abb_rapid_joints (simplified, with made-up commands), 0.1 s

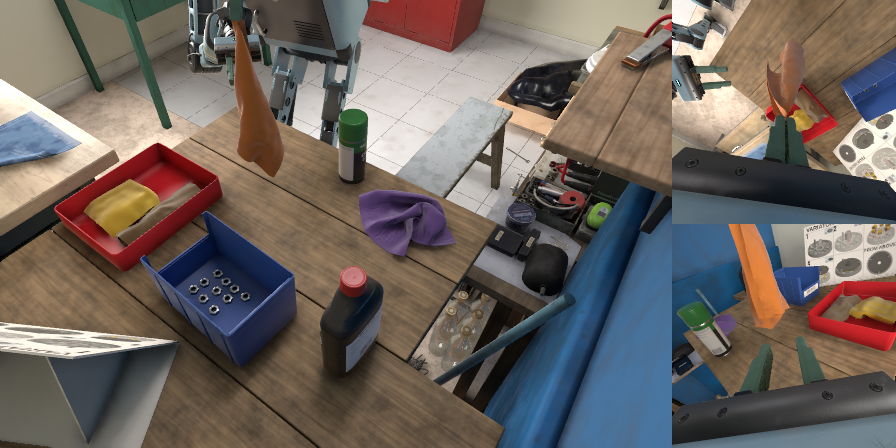R joints 42 6 -53 134 -16 -70 27, 439 48 161, 83 48 -27, 50 -87 0, 31. L joints 147 28 -93 69 116 -98 153, 576 163 394, 9 -20 -98, 95 31 2, 2. Torso joints 403. Base. Camera 1273 636 750, -61 -25 -75, -37 93 -1
T_ROB_R: MoveAbsJ [41.7,6.2,-52.6,133.8,-16.4,-70.1,27.1], v10, fine, tool0;
T_ROB_R: g_MoveTo 31.1;
T_ROB_L: MoveAbsJ [146.6,28.3,-92.5,69.4,115.6,-97.7,153.5], v10, fine, tool0;
T_ROB_L: g_MoveTo 1.5;
Set_torso [402.6];
Set_base [0.0,0.0,0.0];

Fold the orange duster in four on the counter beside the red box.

T_ROB_R: MoveAbsJ [41.1,3.3,-53.7,132.0,-21.5,-71.0,28.0], v150, fine, tool0;
T_ROB_L: MoveAbsJ [146.8,28.6,-92.8,69.8,114.7,-95.6,159.3], v40, fine, tool0;
T_ROB_L: g_MoveTo 0.8;
Set_base [0.0,-0.1,0.0];
